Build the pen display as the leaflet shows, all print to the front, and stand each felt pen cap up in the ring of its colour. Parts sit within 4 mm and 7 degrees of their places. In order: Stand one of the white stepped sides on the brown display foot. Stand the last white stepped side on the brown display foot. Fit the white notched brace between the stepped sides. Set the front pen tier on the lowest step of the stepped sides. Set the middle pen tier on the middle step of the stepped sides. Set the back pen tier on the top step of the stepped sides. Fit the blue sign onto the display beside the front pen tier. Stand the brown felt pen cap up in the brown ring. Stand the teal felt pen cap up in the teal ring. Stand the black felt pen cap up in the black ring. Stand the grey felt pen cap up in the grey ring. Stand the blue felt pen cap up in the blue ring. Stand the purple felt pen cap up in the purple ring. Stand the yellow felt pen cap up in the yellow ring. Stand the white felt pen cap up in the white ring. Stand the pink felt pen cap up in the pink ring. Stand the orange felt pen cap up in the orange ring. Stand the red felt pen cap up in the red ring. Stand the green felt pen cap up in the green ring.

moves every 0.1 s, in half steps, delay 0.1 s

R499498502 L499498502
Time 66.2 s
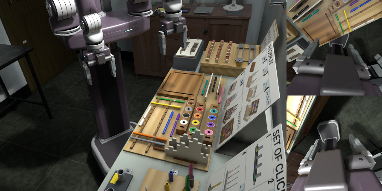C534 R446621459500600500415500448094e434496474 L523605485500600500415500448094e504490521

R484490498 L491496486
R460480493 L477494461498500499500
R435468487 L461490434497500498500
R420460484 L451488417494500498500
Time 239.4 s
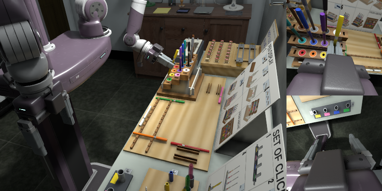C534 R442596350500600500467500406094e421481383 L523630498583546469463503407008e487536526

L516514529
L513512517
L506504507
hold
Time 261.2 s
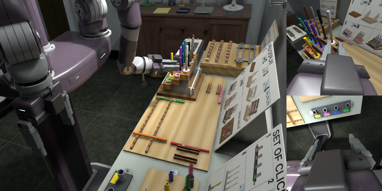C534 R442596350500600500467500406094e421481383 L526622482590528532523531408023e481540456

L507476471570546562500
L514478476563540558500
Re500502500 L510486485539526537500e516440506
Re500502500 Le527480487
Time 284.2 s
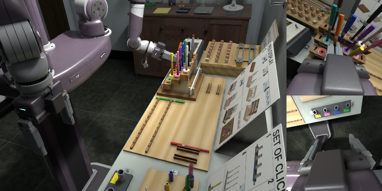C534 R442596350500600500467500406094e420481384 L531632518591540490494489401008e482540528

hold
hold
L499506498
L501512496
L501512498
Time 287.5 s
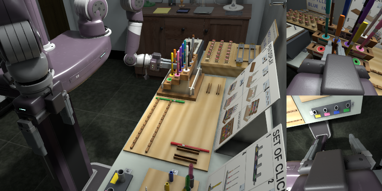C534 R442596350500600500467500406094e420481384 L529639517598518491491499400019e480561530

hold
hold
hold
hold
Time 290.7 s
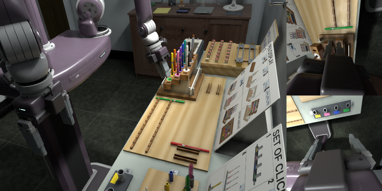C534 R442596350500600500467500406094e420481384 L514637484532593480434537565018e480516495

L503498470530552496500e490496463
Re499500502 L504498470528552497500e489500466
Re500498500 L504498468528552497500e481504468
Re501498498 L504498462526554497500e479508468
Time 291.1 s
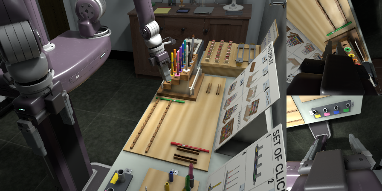C534 R442596350500600500467500406094e420482384 L515637479529595488461523589018e477515487

L503500448522560505500
L504500437520562513500
L506504430516560514500
L507506426511554512500
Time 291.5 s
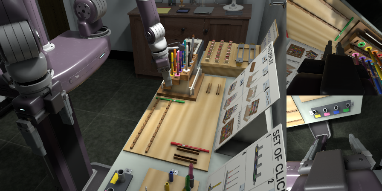C534 R441596350500600500467500406094e420481384 L516636466520598495507504600018e480515478

L508508419508540506500
L505508418504526501500
L504510414499512498500
L505514410498504499500
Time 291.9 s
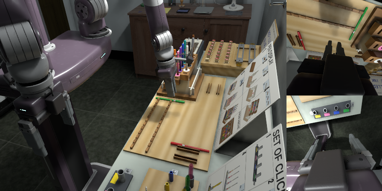C534 R442596350500600500467500406094e420481384 L518638449515599496533498594018e489515464

L504520404
L501524402
L499530401
L494536400
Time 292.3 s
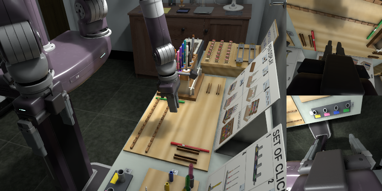C534 R442596350500600500467500406094e420481384 L519643429515599496534498594018e489521450

L488544406
L484552417
L485554442
L489548468
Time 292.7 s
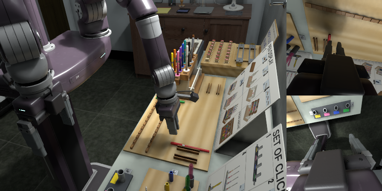C534 R442596350500600500467500406094e420481384 L517653409515599496534498594018e487533437

L496528486
L499510498
hold
hold
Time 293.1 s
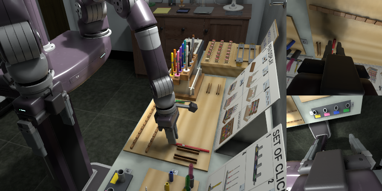C534 R442596350500600500467500406094e420481384 L516659406515599496534499594018e486540434

hold
hold
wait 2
L499496504
hold
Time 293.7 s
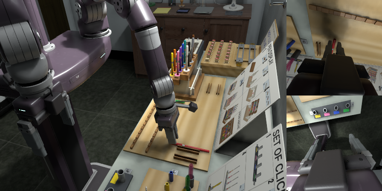C534 R442596350500600501467500406094e420481384 L516659407515599495534499594018e486540434

hold
hold
L499504502
L497510503498500501500
L497512503
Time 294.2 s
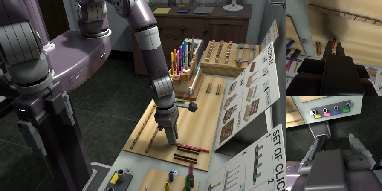C534 R442596350500600501467500406094e420481384 L516659407515599495534499594018e486540434

L499512502
L499512502
L499510502
L499508502
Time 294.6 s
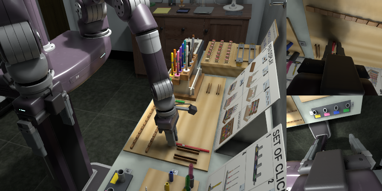C534 R442596350500600500467500406094e420481384 L516662407515599495534500594018e487542434

L499506502
hold
hold
L501498502500500500482
hold
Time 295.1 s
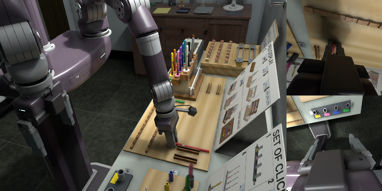C534 R442596350500600500467500406094e420481384 L516663407515599495534500594018e487544433

hold
hold
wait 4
L485498506
L474496511
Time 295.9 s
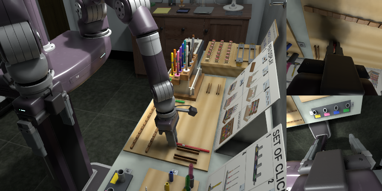C534 R442596350500600500467500406094e420481384 L516663407515599495534500594010e487544433

L469496514
L469498514
L469498514
L468498513
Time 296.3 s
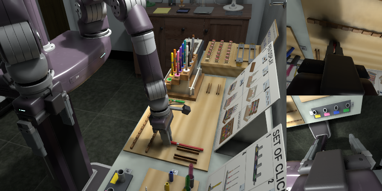C534 R442596350500600501467500406094e420481384 L510663409515599495534500594010e484542434

L468500513
L471500514
L480500511
hold
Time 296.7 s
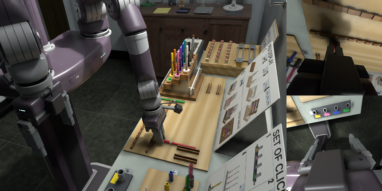C534 R442596350500600501467500406094e420481384 L504663411515599495534500594010e479542435

L499500502
hold
hold
L501498502499500498510
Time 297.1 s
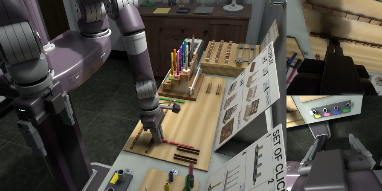C534 R442596350500600500467500406094e420481384 L503663412515599495534500594010e479542435

L501498502499500498508
L499500502
hold
hold
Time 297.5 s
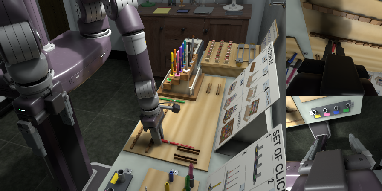C534 R442596350500600501467500406094e420481384 L503664412516599495534500594018e478542436

hold
L502474499
L510454497500500500497
L534460489
L557482481
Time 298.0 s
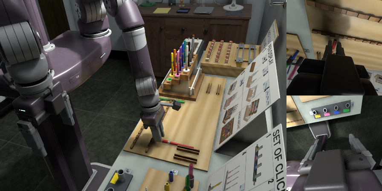C534 R442596350500600501467500406094e420481384 L504659411516599495534500594015e479538436

L555500481
L538508488
L519506495
hold
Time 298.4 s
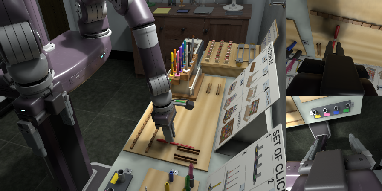C534 R442596349500600500467500406094e420481384 L514658407515599495534499594015e485538434

hold
hold
hold
L501510502498502501500
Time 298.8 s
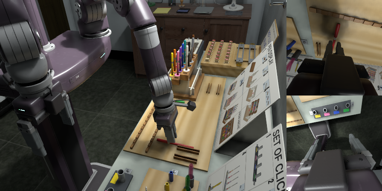C534 R441596350500600500467500406094e420481384 L515658407516599495534499594015e486539434

L501520502498504501500
L499522502500504500500
L499518502
L499512502
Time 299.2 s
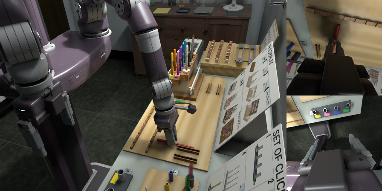C534 R442596350500600501467500406094e420481384 L515661407515599494535500594015e487542433

L499508502
hold
hold
L499500502500500500485
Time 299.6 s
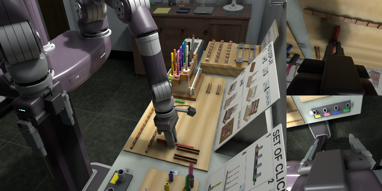C534 R442596350500600500467500406094e420481384 L515664407515599494536500593015e487544433

hold
hold
hold
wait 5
Re500498500 Le507498494
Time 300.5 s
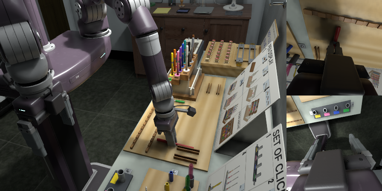C534 R442596350500600500467500406094e420481384 L515664407515599494536500593008e487544433

Re500498500 L501500502e512494489
Re500500500 Le513494486
hold
Re500502500 Le510496489
